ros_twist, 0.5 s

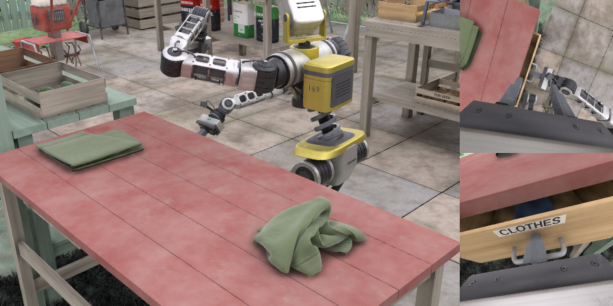R 439 182 724, 9 84 -53, 99 -10 0, 0. L 439 170 1032, 26 1 -97, 1 -100 -1, 55. Base. Camera -1132 1641 1609, 63 -67 -40, -74 -68 -3

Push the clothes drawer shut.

right_twist: {linear: {x: 0.003, y: 0.024, z: 0.000}, angular: {x: 0.00, y: 0.00, z: 0.00}}
right_gripper: {position: 0.000}
left_twist: {linear: {x: 0.000, y: 0.000, z: 0.000}, angular: {x: 0.00, y: 0.00, z: 0.00}}
left_gripper: {position: 0.055}
cmd_vel: {linear: {x: 0.000, y: 0.000}, angular: {z: 0.000}}
